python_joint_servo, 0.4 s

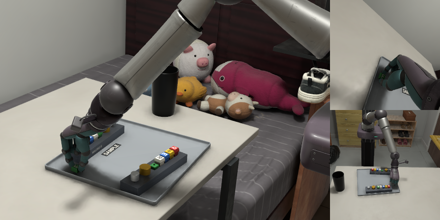R joints -21 65 9 76 99 -21 -85, 658 261 28, 0 0 -100, 100 1 0, 7, tips 15 30 125, 16 60 126, 6 44 72, -10 40 64, -21 39 58. Torso joints 812. Base. Camera -109 1058 675, 49 -77 -41, -83 -56 5
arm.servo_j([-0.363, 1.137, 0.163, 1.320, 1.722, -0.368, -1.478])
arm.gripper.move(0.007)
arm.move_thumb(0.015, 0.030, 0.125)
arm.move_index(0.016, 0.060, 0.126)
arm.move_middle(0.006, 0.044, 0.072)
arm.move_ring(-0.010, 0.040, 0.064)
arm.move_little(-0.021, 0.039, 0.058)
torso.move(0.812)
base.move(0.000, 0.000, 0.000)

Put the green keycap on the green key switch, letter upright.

arm.servo_j([-0.225, 1.043, 0.182, 1.471, 1.378, -0.016, -1.610])
arm.gripper.move(0.000)
arm.move_thumb(0.015, 0.034, 0.124)
arm.move_index(0.016, 0.056, 0.124)
arm.move_middle(0.006, 0.044, 0.071)
arm.move_ring(-0.010, 0.040, 0.063)
